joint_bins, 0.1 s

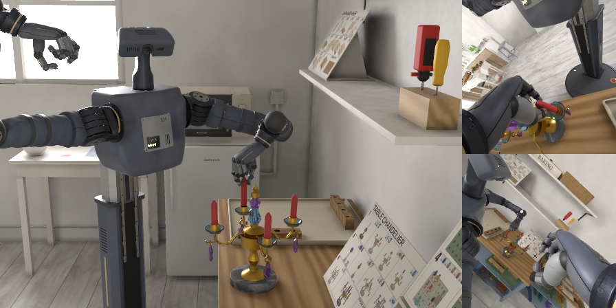R joints 122 83 -40 93 142 -113 -3, 219 -381 689, 17 30 -94, 47 81 34, 13, tips 18 27 107, 18 67 108, 6 43 74, -10 40 66, -22 39 60. L joints 63 52 -56 118 111 -87 -56, 376 146 295, 3 0 -100, 48 88 1, 6, tips 15 -32 124, 15 -61 125, 6 -45 63, -10 -43 56, -22 -42 50. Torso joints 748. Base. Camera 1444 -1075 829, -65 71 -26, 73 68 1

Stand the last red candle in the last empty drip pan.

128 128 128 128 128 128 128 35 128 128 128 128 128 128 128 128 128 128 128 128 128 128 128 127 128 128 128 127 128 128 0 128 128 128 128 128 128 128 128 128 128 128 128 128 128 128 128 128 128 128
